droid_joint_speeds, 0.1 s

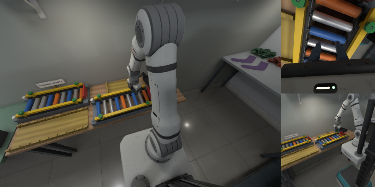R joints -6 20 126 0 33 70, 467 41 136, 0 0 -100, -90 -43 0, 37. Torso joints 522. Base. Camera -4 129 740, 59 -17 -79, -28 -96 0

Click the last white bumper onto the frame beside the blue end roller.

[0.63, -0.10, 0.16, 0.13, -0.08, -0.93, 0.66, 0.000, 0.000, 0.000, 0.00]
